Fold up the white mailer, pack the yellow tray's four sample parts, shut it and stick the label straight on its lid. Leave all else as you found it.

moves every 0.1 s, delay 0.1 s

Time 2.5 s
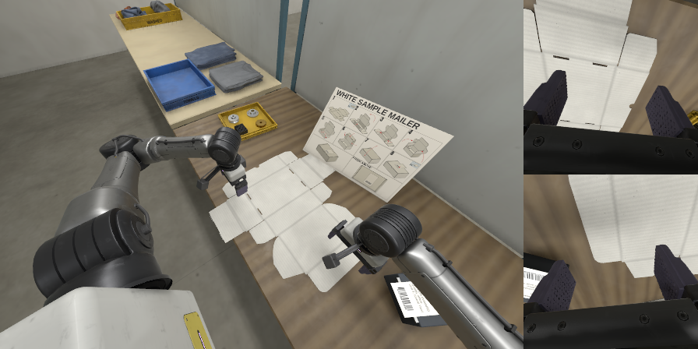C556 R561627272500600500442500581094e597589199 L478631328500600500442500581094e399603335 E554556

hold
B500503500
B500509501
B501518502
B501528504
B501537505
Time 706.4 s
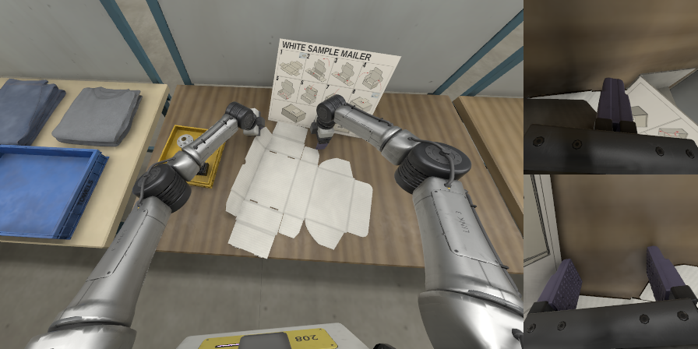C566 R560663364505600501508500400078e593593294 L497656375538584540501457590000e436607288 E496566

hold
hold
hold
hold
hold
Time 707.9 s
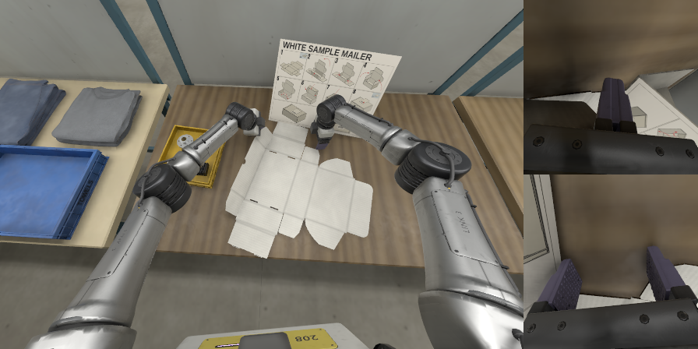C566 R560663364505600501508500400078e593593294 L497656375538583540501457590000e436608288 E496566

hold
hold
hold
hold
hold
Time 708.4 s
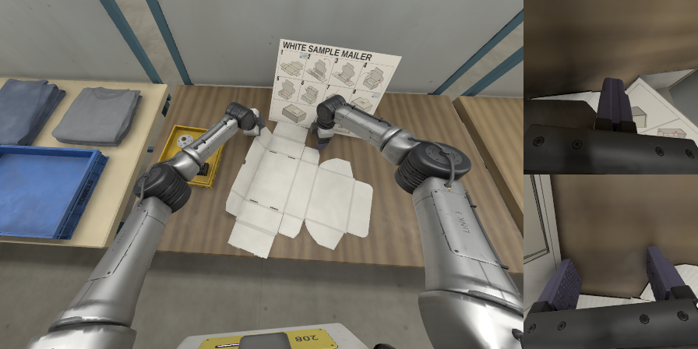C566 R560663364505600501508500400078e593593294 L497656375538584540501457590000e436608288 E496566

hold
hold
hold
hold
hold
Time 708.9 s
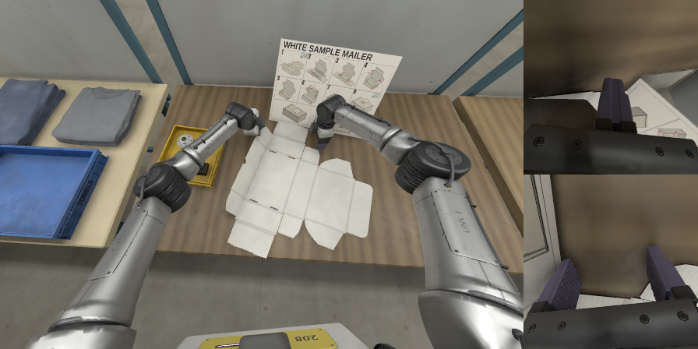C566 R560663364505600501508500400078e593593294 L497656375538584540501457590000e436608288 E496566

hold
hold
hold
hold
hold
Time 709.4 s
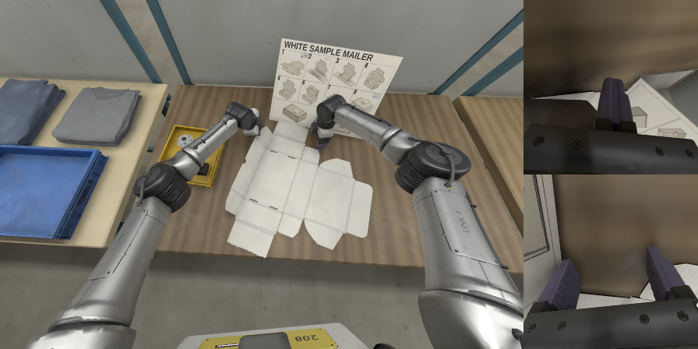C566 R560663364505600501508500400078e593593294 L497656374538584539501457590000e436608288 E496566

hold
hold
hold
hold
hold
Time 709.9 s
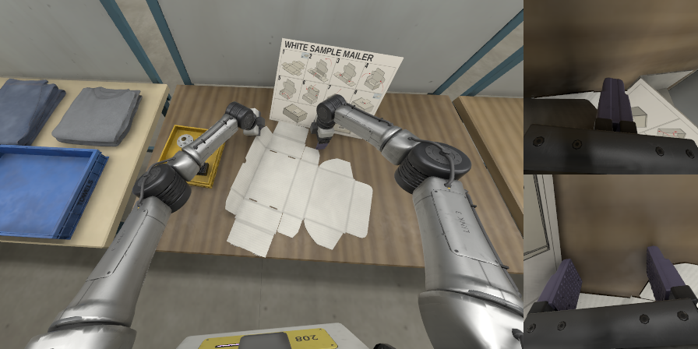C566 R560663364505600501508500400078e593593294 L497656375538584540501457590000e436608288 E496566

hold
L501501500
hold
hold
hold
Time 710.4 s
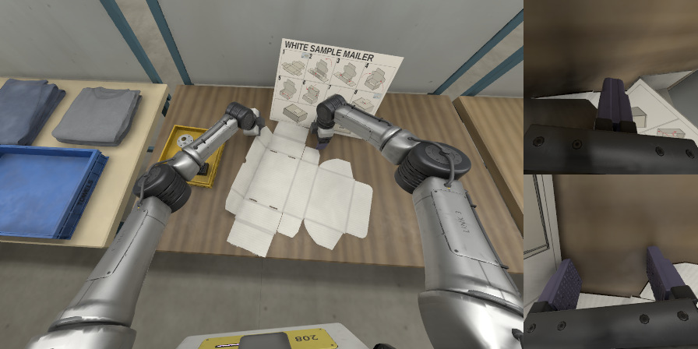C566 R560663364505600501507500400078e593593294 L497656375538583540501457590000e436608288 E496566

hold
hold
hold
hold
hold
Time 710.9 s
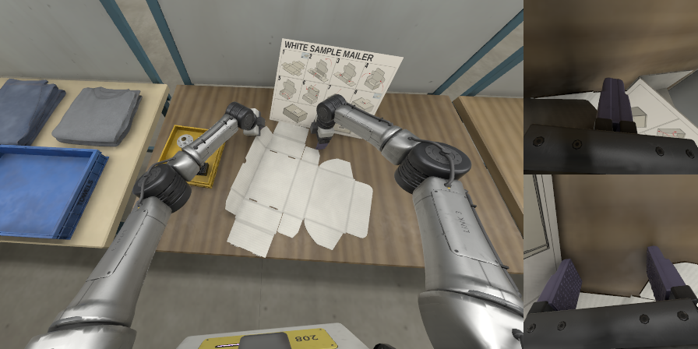C566 R560662364505600500508500400077e593593294 L497656375538583540501457590000e436608288 E496566

hold
hold
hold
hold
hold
